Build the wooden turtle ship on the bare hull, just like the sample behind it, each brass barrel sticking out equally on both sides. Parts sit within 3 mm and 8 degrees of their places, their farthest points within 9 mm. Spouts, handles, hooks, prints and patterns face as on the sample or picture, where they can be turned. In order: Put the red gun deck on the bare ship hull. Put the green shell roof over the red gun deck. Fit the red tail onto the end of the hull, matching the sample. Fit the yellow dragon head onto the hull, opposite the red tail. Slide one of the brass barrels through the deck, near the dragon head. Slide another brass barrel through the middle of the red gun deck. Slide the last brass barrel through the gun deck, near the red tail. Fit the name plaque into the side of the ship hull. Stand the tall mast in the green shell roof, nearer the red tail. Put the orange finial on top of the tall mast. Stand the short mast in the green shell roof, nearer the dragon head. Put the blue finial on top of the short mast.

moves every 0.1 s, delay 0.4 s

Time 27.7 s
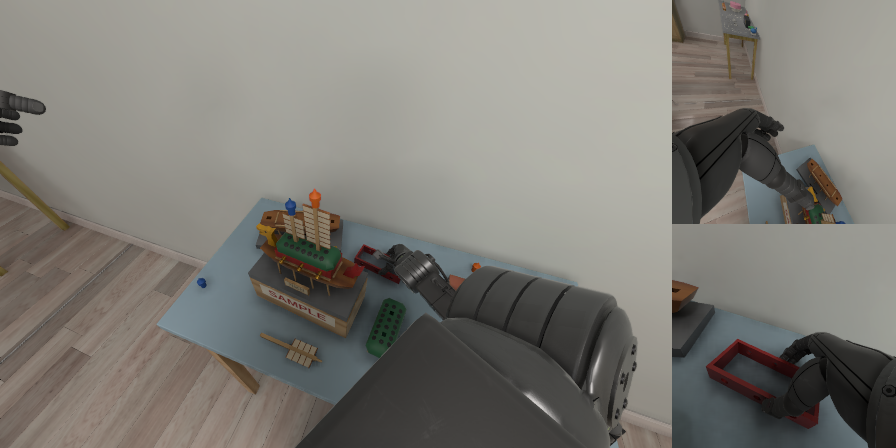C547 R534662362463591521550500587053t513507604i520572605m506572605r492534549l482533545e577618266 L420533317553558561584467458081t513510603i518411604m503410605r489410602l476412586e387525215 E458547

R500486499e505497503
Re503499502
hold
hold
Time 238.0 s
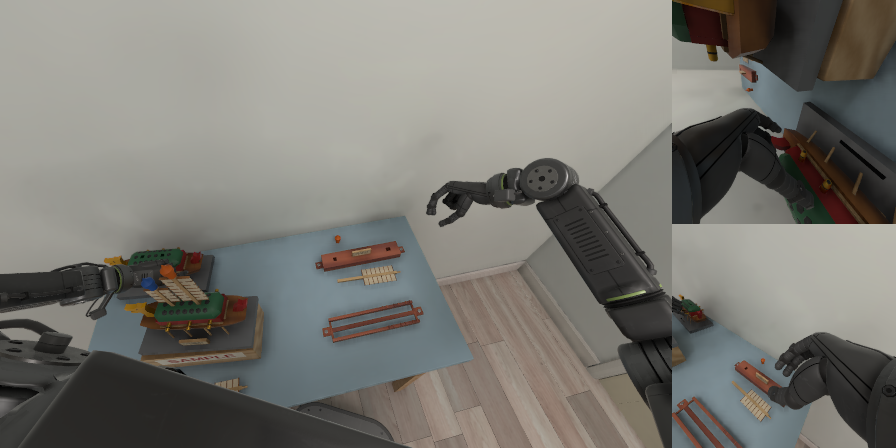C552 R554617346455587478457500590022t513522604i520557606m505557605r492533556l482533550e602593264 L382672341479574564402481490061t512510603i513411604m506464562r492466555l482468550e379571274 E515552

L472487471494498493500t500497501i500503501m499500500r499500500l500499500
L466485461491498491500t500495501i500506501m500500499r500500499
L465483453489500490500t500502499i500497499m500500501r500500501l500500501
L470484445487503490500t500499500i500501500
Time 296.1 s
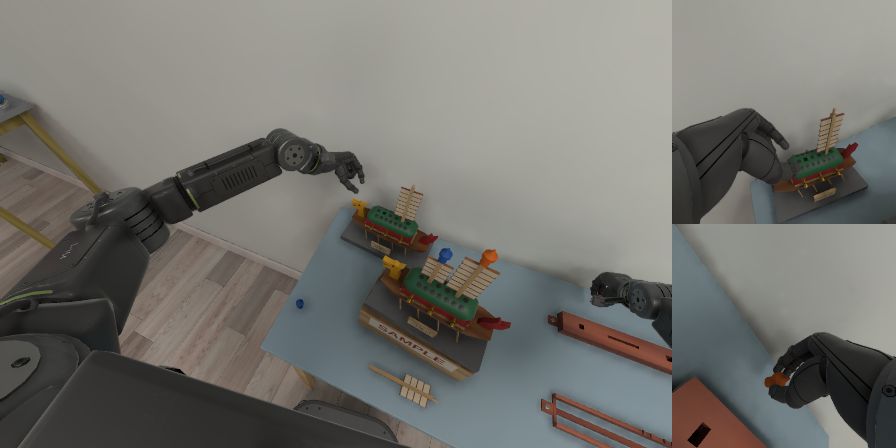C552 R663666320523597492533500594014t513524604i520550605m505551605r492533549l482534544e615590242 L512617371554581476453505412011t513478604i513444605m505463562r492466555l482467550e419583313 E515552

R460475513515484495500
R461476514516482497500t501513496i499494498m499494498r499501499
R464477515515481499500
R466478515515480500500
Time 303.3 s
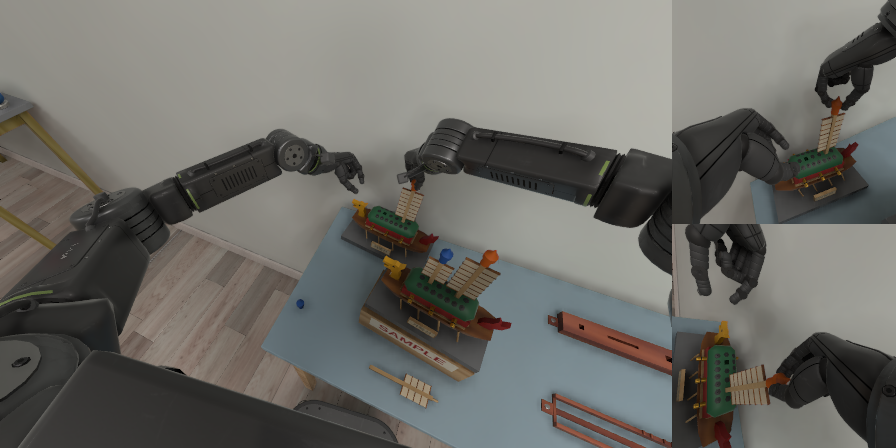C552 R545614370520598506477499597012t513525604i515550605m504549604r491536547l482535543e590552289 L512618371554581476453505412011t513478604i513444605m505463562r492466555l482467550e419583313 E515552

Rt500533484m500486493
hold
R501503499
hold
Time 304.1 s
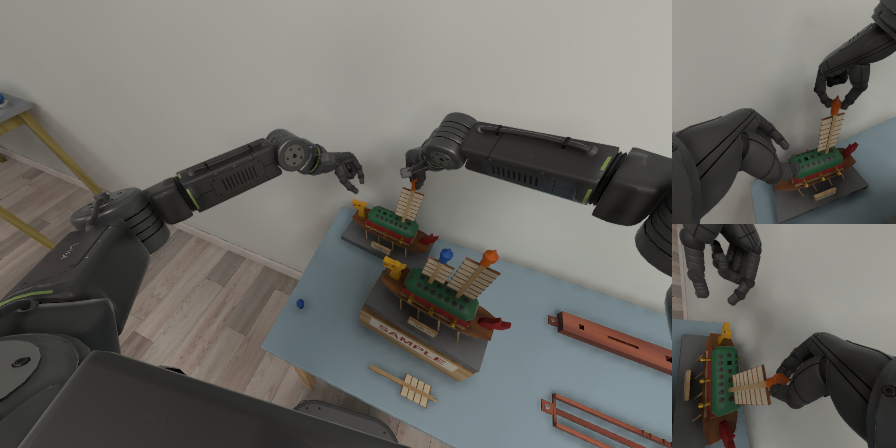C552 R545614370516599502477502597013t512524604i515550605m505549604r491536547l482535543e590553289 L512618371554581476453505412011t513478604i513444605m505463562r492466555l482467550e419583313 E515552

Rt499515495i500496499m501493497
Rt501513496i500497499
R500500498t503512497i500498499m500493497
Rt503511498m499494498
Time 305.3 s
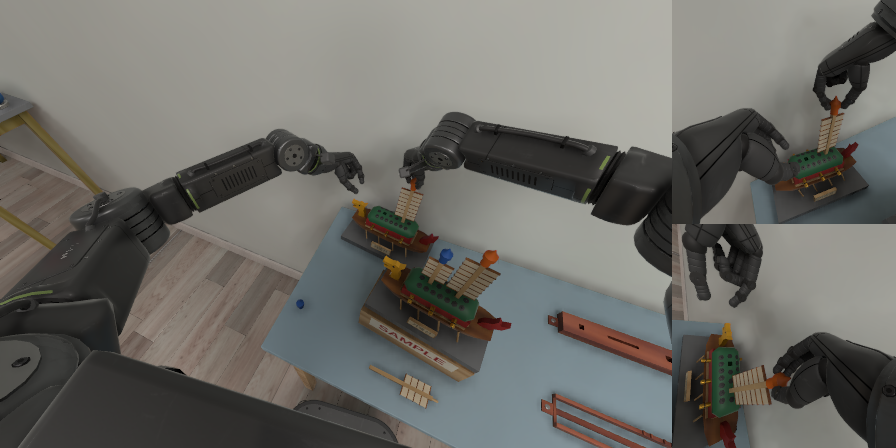C552 R545614370517599502477502597013t509524604i520550606m505551605r491536547l482535543e590553289 L512618371554581476453505412011t513478604i513444605m505463562r492466555l482467550e419583313 E515552

Rt500497500i500503500m500503500
Rt502494500i500509500m500507500r500500501l500500502
Rt503496500r500497503l500499503
Rt503498500r500498505l500499505
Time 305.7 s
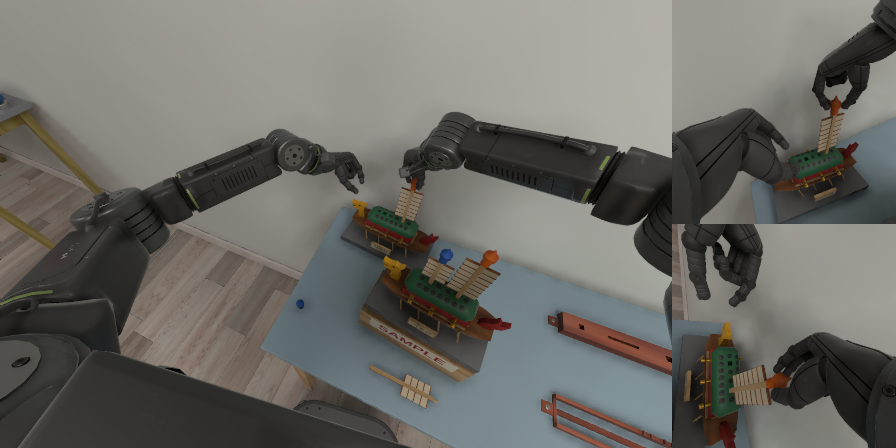C552 R545614370517599501477502597017t509522604i520551605m505553605r491536547l482535543e590553289 L512618371554581476453505412011t513478604i513444605m505463562r492466555l482467550e419583312 E515552

Rt502500500r500499503
Rr500500502
Rr500500502l500500501
R500496498l500500501
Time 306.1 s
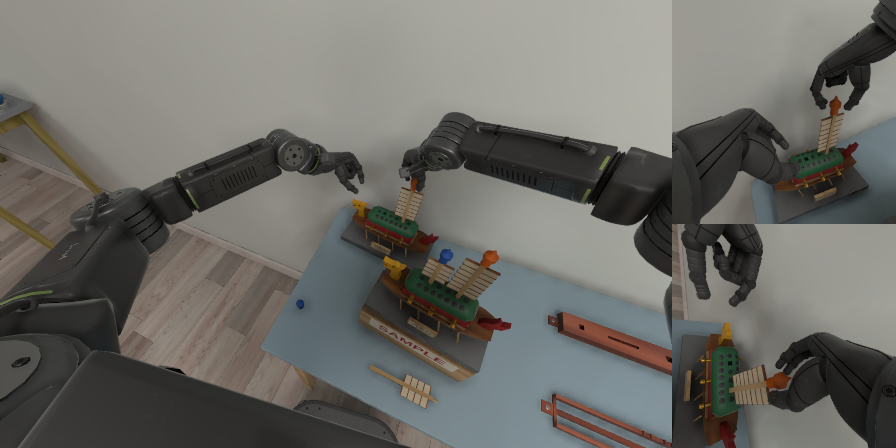C552 R545614370517599501477502597029t511517604i520559605m505560605r491534550l482534545e590553289 L512618371554581476453505412011t513478604i513444605m505463562r492466555l482467550e419583312 E515552

R499492498r500500502
R499485498r500500502
R498478498l501500501
R498475499
R498477499e497486501
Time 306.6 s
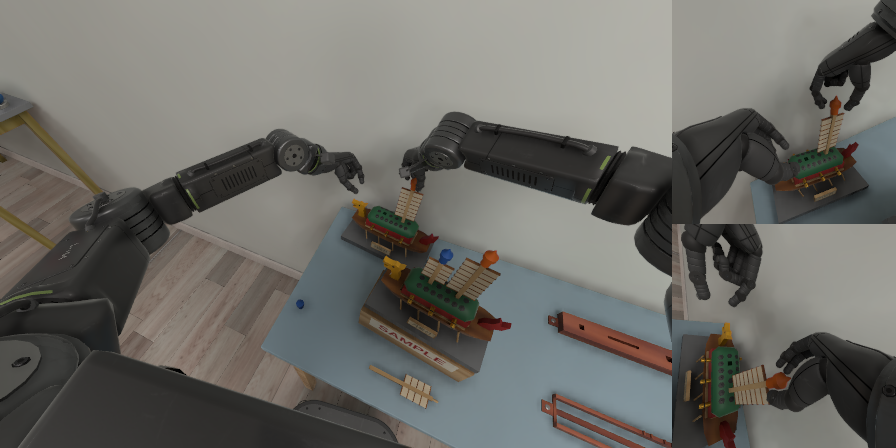C552 R545614370517599501477502597030t512518604i520561605m505561605r491534553l481534549e590552289 L512618371554581476453505412011t513478604i513444605m505463562r492466555l482467550e419583312 E515552

R498484499l500499500e497490501 Le501497502
R499491498
hold
hold
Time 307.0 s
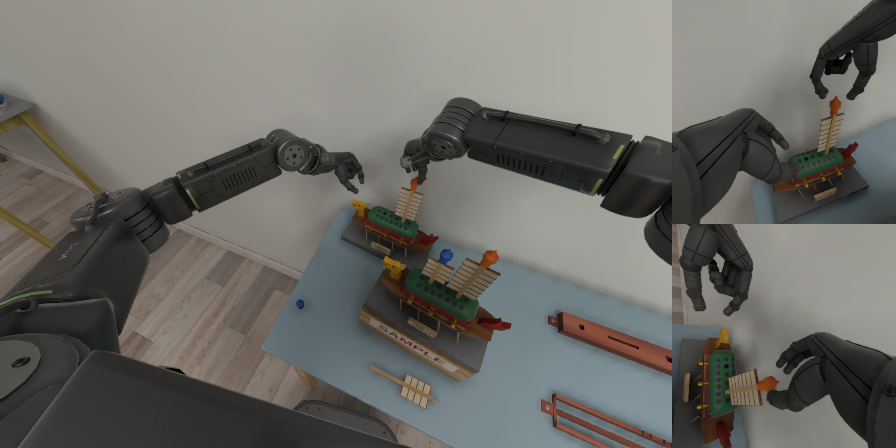C552 R544607370517599502477502597030t512518604i520561605m505561605r492534555l482534550e590550289 L512618371554581476453505412011t513478604i513444605m505463562r492466555l482467550e419583312 E515552

hold
hold
Rt501497501i499504501m500497498
Rt500489502i497514502m499486489
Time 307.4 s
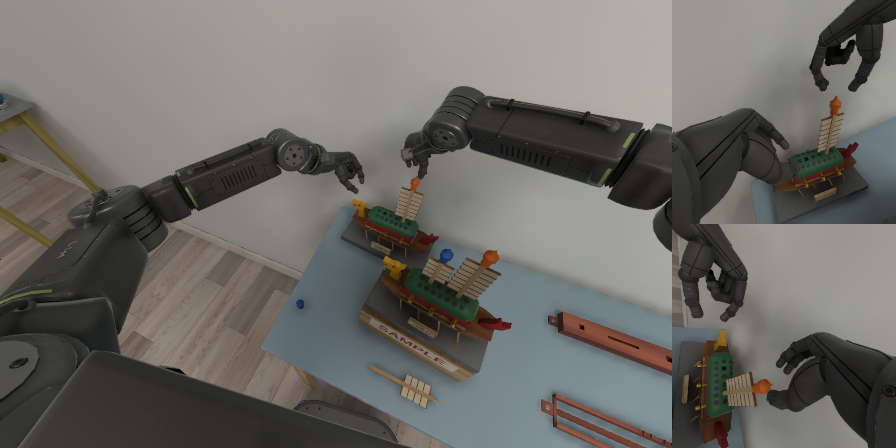C552 R544604370517599502477502597030t512518604i520561605m505561605r492534555l482533550e590547289 L512618371554581476453505412011t513478604i513444605m505463562r492466555l482467550e419582313 E515552

Rt500479500i496522500m499478474
Rt500477498i495522498m500481467
Rt501483497i495515497m501490473
hold
Rm501499494
Rm500500496
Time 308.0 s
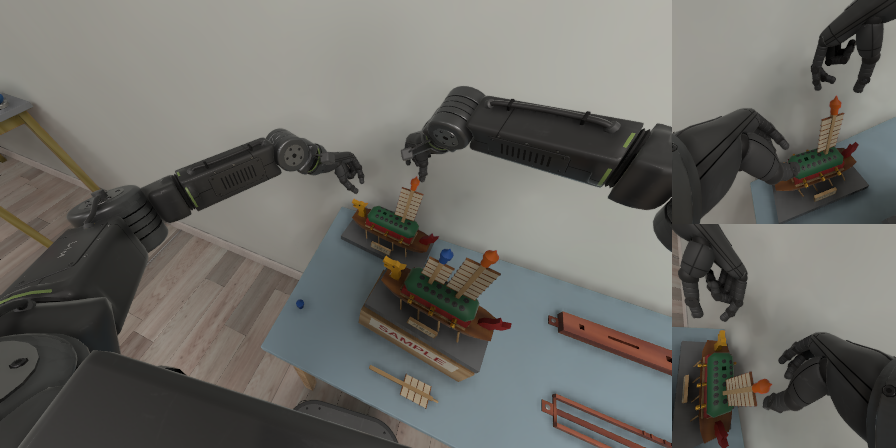C552 R544604370517599501477502597040t512507606i518574607m504546593r492534555l482533550e590547289 L512618371554581476453505412011t513478604i513444605m505463562r492466555l482467550e419582313 E515552

R499499498t500507501i500498501m500501497
R496496493501499500500t500510498i500492501m500501498
R492493487503498501500t500514493i500489497
R484487476506496501500t500513487i500489492
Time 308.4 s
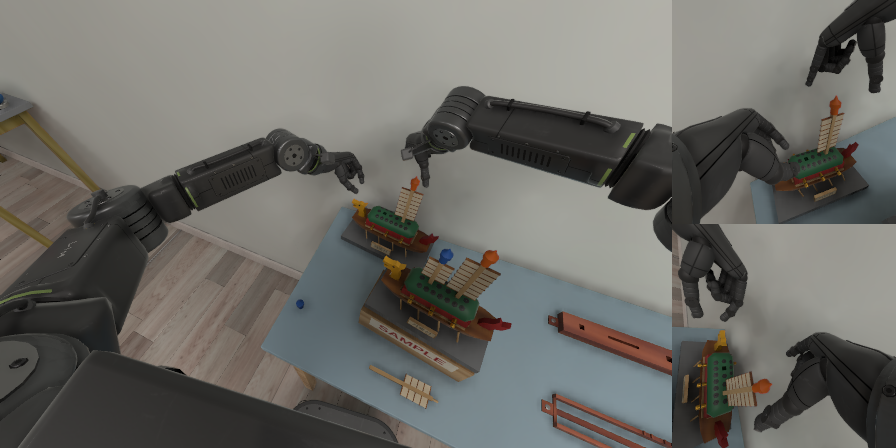C552 R544604370517599501477502597059t513490603i513589604m505536566r492534555l482533550e590547289 L512618371554581476453505412011t513478604i513444605m505463562r492466555l482467550e419582313 E515552

R477483466508494502500t500511489i500489487
R469481456509491503500t500510493i500490490
R464482450508490505500t500510498i500490495e514492489
R460485447505489506500t501511499i501490498
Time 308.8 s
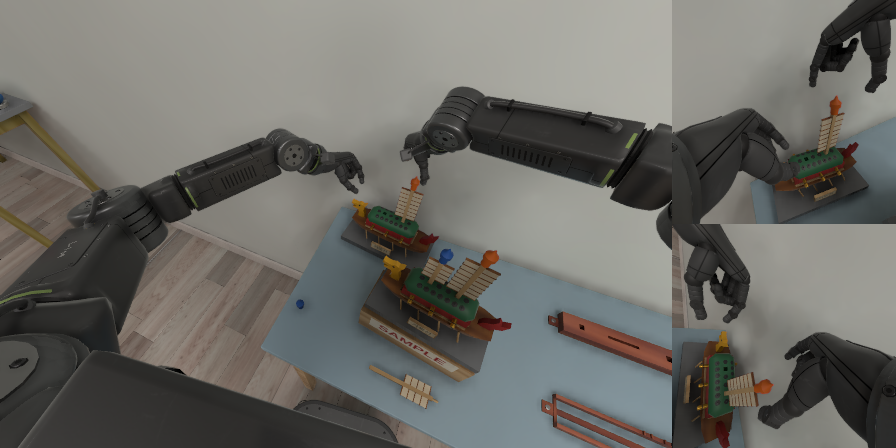C552 R542603368516599503476501597045t513501602i513580605m505537563r492534555l482533550e591546288 L512618371554581476453505412011t513478604i513444605m505463562r492466555l482467550e419582313 E515552

R458489446502488507500i501489500
R457493446499487508500t500498499i500499499m500500499
R457496446497487508500t499494500i500499500m500500499
R458500446495487509500t500498500i500497500m500499500e498504502
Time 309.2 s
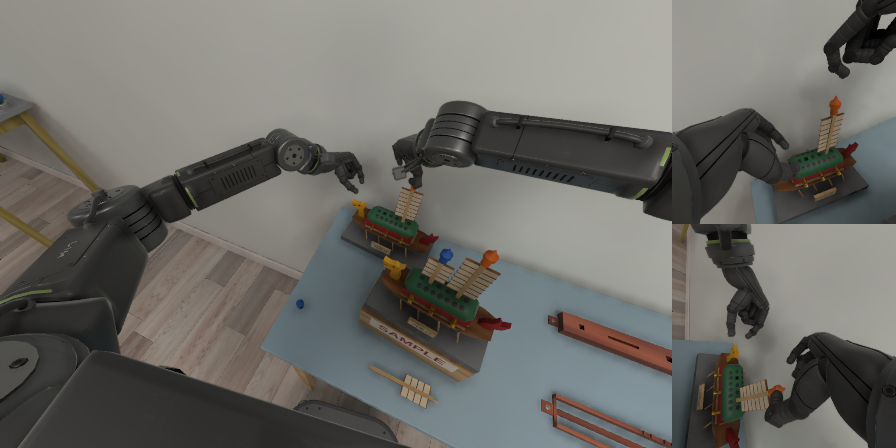C552 R535599359514598512469493595026t513513591i513568592m505537563r492534555l482533550e596544284 L512618371554581476453505412011t513478604i513444605m505463562r492466555l482467550e419582313 E515552

R458503446494487510500t500502500m500500501e495505504
R459507445493486511500t501504500
R460511445492486512500t501504500i500499500
R463515445491486513500t500501500i500499500
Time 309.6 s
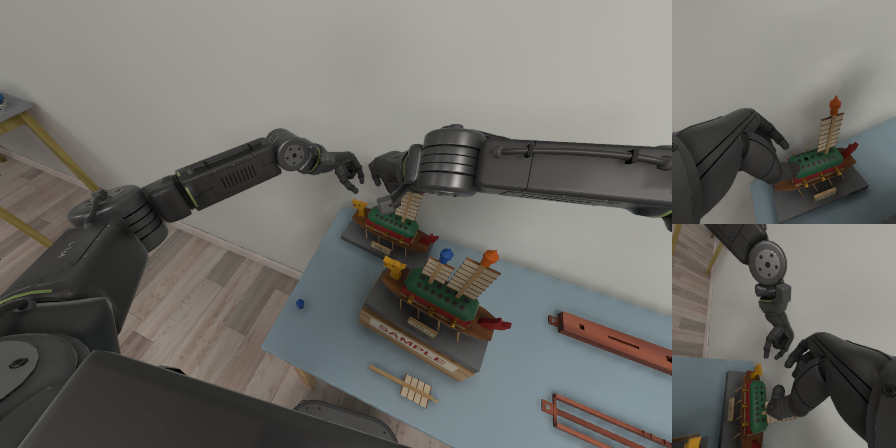C552 R519595340503599516456487589017t514518590i514560591m505537562r492534555l482533550e598544283 L512618371554581476453505412011t513478604i513444605m505463562r492466555l482467550e419582313 E515552

R465519445490486515500t500502499i501496498m500500498r500500499l501500499
R469523445490486516500t500501500i500499500m500500499r500500501l500500501e500536499
R473527445490486518500t500502499i500498499r500500499l501500500e503542494
R479532447491488520500t500501501i499502501m500500501r500500501l500500501
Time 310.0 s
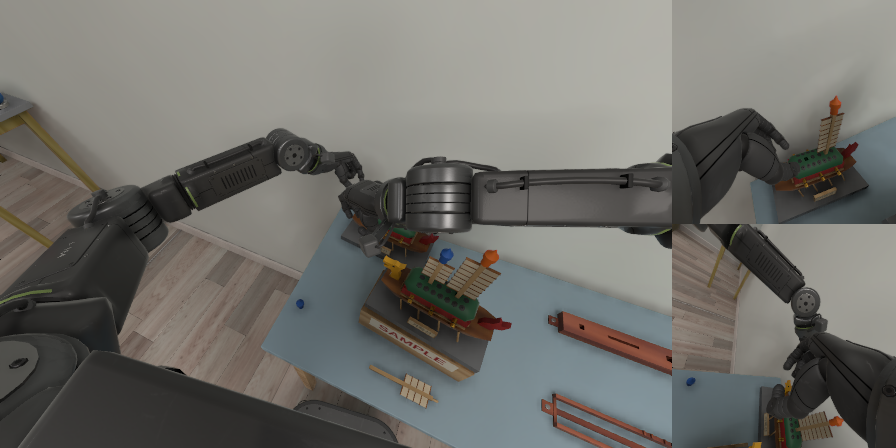C552 R505597322490599509445487583013t514521590i514556592m505537563r492534555l482533550e597547284 L512618371554581476453505412011t513478604i513444605m505463562r492466555l482467550e419582313 E515552

R487536449491489521500
R497541452492492522500
R506545456493494523500i500501500
R518549460495498524500
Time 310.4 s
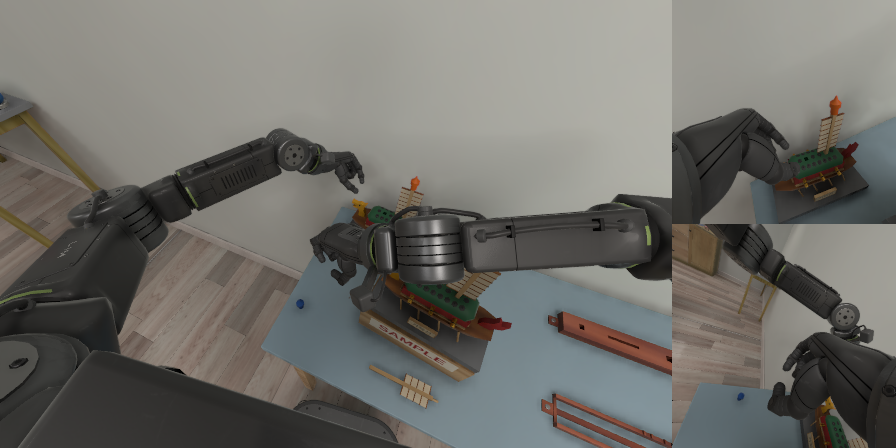C552 R494604304473596496435485575010t514523590i515554591m505537561r492534555l482533550e596558284 L512618371554581476453505412011t513478604i513444605m505463562r492466555l482467550e419582313 E515552

R528551465496502523500
R538551471497507521500
R544550476498512518500
R549548482498516514500
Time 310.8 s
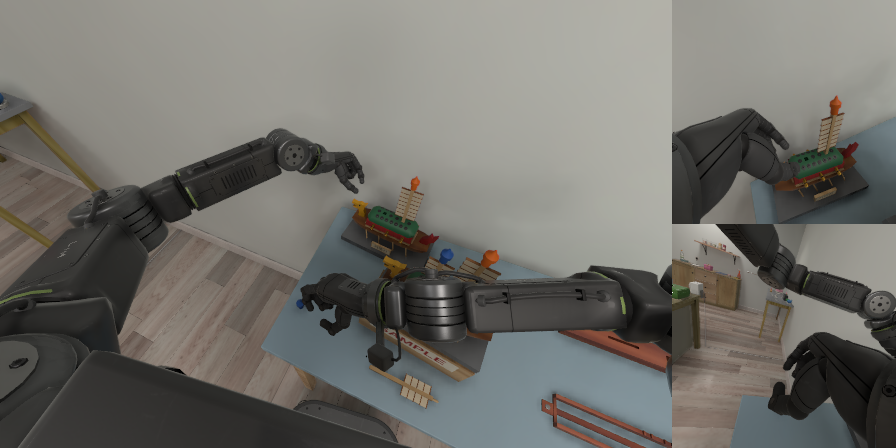C552 R491616288452586483432475569010t514523591i514555592m505537562r492534556l482533550e602578274 L512618371554581476453505412011t513478604i513444605m505463562r492466555l482467550e419582313 E515552

R551545486497519510500
R549540490496522505500
R545535492495523501500
R539530495494524498500
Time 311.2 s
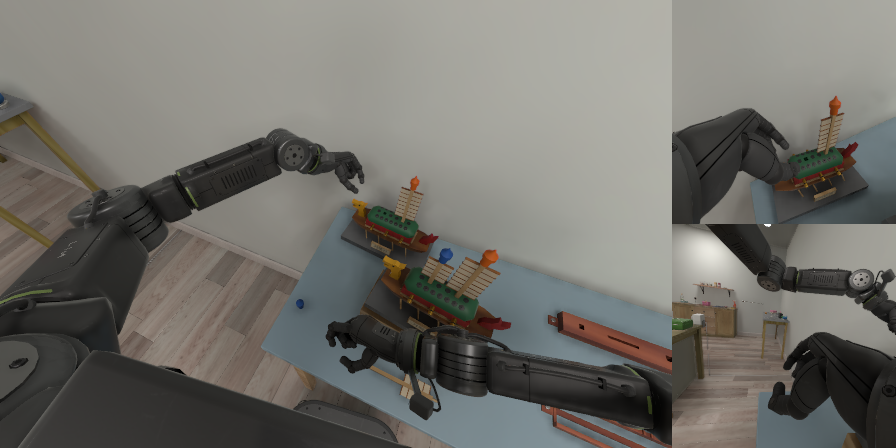C552 R500632279431570484444462574010t514523591i515556592m505537562r492534556l482533550e612593246 L512618371554581476453505412011t513478604i513444605m505463562r492466555l482467550e419582313 E515552

R534525497493523495500
R528521498492523493500
R524518498492523491500
R519516499491522490500
